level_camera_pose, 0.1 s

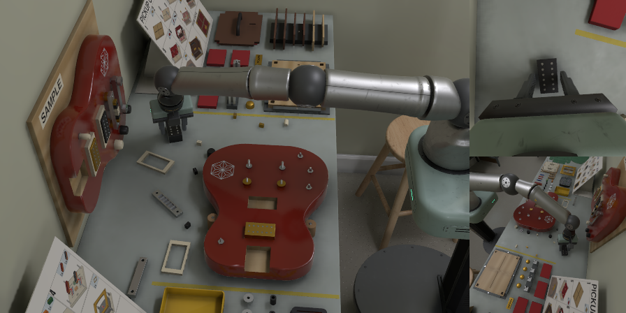R -197 1179 1306, -6 96 27, 97 -1 22, 50. Base. Camera 1207, -1 70 71, 100 2 0
R451795576494596527597499522050 B500500500

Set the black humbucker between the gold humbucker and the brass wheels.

R451795576494596527597499522027
